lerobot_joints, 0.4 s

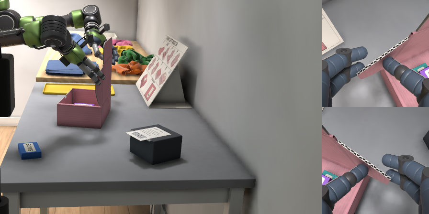R joints 5 18 85 56 -92 46, 679 -123 974, 62 34 -70, 49 -87 1, 19, tips 0 -18 144, 12 17 145, -12 20 146. L joints 11 17 88 57 -96 44, 670 182 978, 64 -31 -70, -46 -89 -2, 20, tips 0 18 144, 12 -19 146, -12 -21 146. Torso joints 696. Base. Camera 953 -1481 1284, -4 96 -28, 100 6 7
{"right_j1.pos": 4.7, "right_j2.pos": 17.7, "right_j3.pos": 85.3, "right_j4.pos": 56.4, "right_j5.pos": -91.6, "right_j6.pos": 46.3, "right_grip.pos": 15, "right_thumb_x.pos": 0.0, "right_thumb_y.pos": -17.7, "right_thumb_z.pos": 144.0, "right_index_x.pos": 11.5, "right_index_y.pos": 16.8, "right_index_z.pos": 145.0, "right_middle_x.pos": -11.5, "right_middle_y.pos": 20.1, "right_middle_z.pos": 146.1, "left_j1.pos": 11.2, "left_j2.pos": 16.6, "left_j3.pos": 87.5, "left_j4.pos": 57.1, "left_j5.pos": -95.5, "left_j6.pos": 44.3, "left_grip.pos": 16, "left_thumb_x.pos": 0.0, "left_thumb_y.pos": 18.0, "left_thumb_z.pos": 144.0, "left_index_x.pos": 11.5, "left_index_y.pos": -18.5, "left_index_z.pos": 145.7, "left_middle_x.pos": -11.5, "left_middle_y.pos": -20.6, "left_middle_z.pos": 146.3, "t1.pos": 696.4, "forward.pos": 0.0, "left.pos": 0.0, "turn_left.pos": 0.0}

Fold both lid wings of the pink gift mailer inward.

{"right_j1.pos": -3.0, "right_j2.pos": 8.2, "right_j3.pos": 98.0, "right_j4.pos": 47.0, "right_j5.pos": -72.2, "right_j6.pos": 65.6, "right_grip.pos": 12, "right_thumb_x.pos": 0.0, "right_thumb_y.pos": -13.7, "right_thumb_z.pos": 143.0, "right_index_x.pos": 11.5, "right_index_y.pos": 12.3, "right_index_z.pos": 144.7, "right_middle_x.pos": -11.5, "right_middle_y.pos": 15.2, "right_middle_z.pos": 144.8, "left_j1.pos": 3.9, "left_j2.pos": 6.2, "left_j3.pos": 100.9, "left_j4.pos": 48.7, "left_j5.pos": -75.7, "left_j6.pos": 62.5, "left_grip.pos": 0, "left_thumb_x.pos": 0.0, "left_thumb_y.pos": -0.4, "left_thumb_z.pos": 137.6, "left_index_x.pos": 11.5, "left_index_y.pos": -2.8, "left_index_z.pos": 140.8, "left_middle_x.pos": -11.5, "left_middle_y.pos": -1.0, "left_middle_z.pos": 139.5, "t1.pos": 696.5, "forward.pos": -0.1, "left.pos": 0.0, "turn_left.pos": 0.0}
